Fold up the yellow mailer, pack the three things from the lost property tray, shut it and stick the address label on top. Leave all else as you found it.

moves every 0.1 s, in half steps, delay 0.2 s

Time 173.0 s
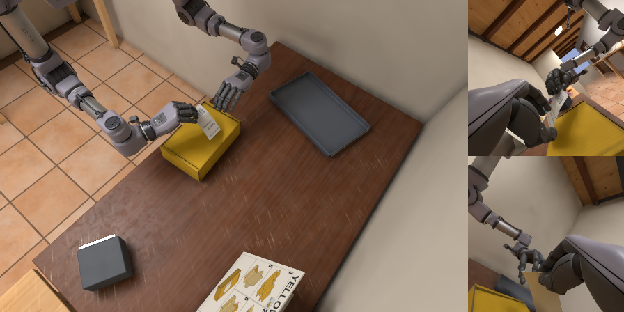C561 R475699396576550541544413524000t515540623i521551625m505552625r489550621l472549609e368686419 L499706409459571442540571558030t515476624i522431625m505431625r487430621l467430609e470680500

R481542489
R477544485
R475544485 L498500496
R475544485 L485504473
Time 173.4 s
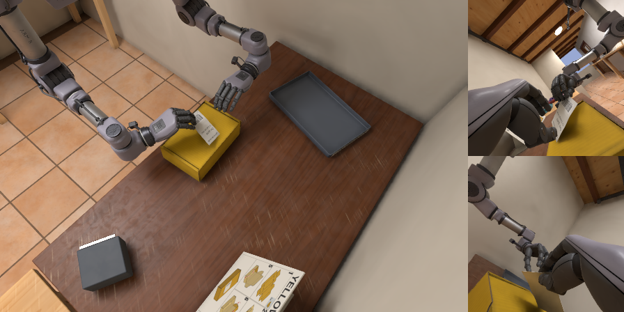C561 R472708395575551541545414525000t515540623i521551625m505552625r489550621l472549609e366686416 L499706409459571442540571558030t515476624i522431625m505431625r487430621l467430609e470680500

R479540485 L471510446
R487526489 L456516427
R492516496 L448520423
L448524427
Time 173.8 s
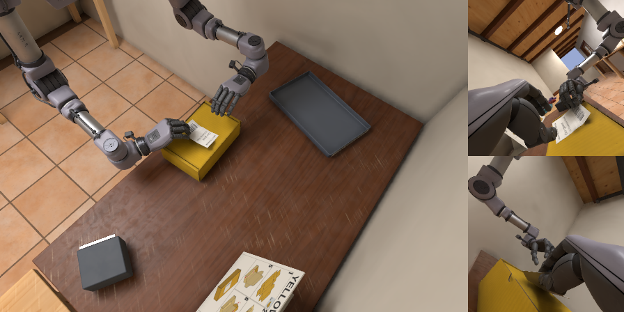C561 R467717391575551541545414524000t515540623i521551625m505552625r489550621l472549609e363686411 L495707403459570442540571558030t515476624i522431625m505431625r487430621l467430609e467681495

L456528435
R502500500 L469530454
L481530473
L491528489
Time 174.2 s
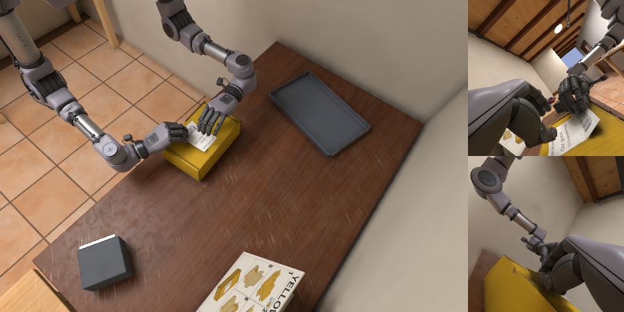C561 R466719391575551541545414525000t515540623i521551625m505552625r489550621l472549609e363686410 L485712387459570442540571558030t515476624i522431625m505431625r487430621l467430609e458682480

L498526498
L502526500
L500526502t500505501
Rt502510497m500499500r500499500 L496520502t499510502
